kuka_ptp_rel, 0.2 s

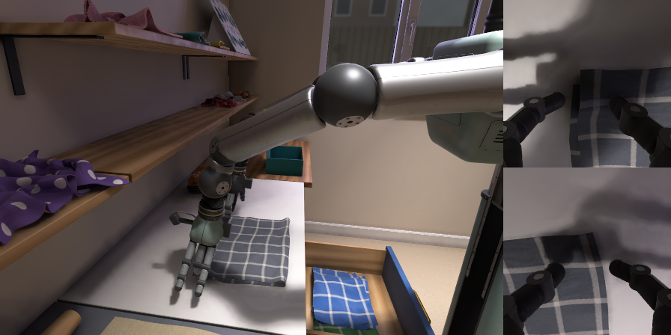R joints 85 -5 -130 36 -54 21 -128, 706 -67 793, 14 0 -99, 2 -100 0, 41, tips 0 -30 145, 23 102 129, 0 28 146, -23 98 133. L joints 88 19 -126 55 -52 12 -136, 696 234 791, 15 1 -99, 0 -100 0, 40, tips 0 30 145, 23 -101 130, 0 -28 146, -23 -100 132. Torso joints 744. Base. Camera 467 831 1268, 17 -93 -32, -98 -19 2

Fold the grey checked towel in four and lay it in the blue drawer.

R: PTP_REL {A1 2.02, A2 2.59, A3 2.52, A4 5.61, A5 -0.95, A6 -3.65, A7 2.39}
R: GRIP(41.4)
L: PTP_REL {A1 1.43, A2 0.72, A3 0.38, A4 1.90, A5 -0.98, A6 -0.28, A7 0.48}
L: GRIP(39.8)
